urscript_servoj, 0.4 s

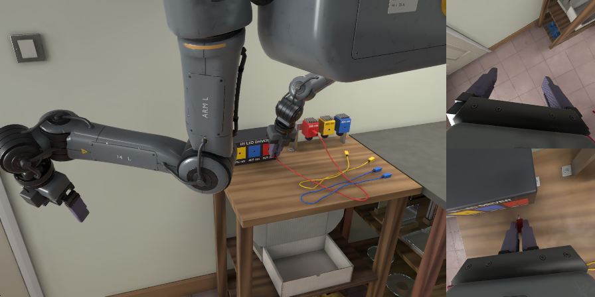R joints 52 33 -96 70 -30 -32 -56, 544 -229 67, 39 -2 -92, -20 -98 -6, 12. L joints 9 -8 53 105 51 -106 26, 335 483 203, 37 -20 -91, -75 -64 -16, 94. Torso joints 625. Base. Camera -403 440 663, 80 -39 -45, -45 -89 -2
servoj([0.9017, 0.5779, -1.6709, 1.2202, -0.5313, -0.5522, -0.9792]) # right
rq_move(222) # right
servoj([0.1582, -0.1470, 0.9243, 1.8354, 0.8872, -1.8501, 0.4625]) # left
rq_move(0) # left
set_torso([0.625])
set_base([0.000, 0.000, 0.0000])

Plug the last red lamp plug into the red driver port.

servoj([0.9134, 0.5534, -1.6663, 1.1575, -0.5286, -0.5193, -0.9998]) # right
rq_move(255) # right
set_base([0.000, 0.000, 0.0001])
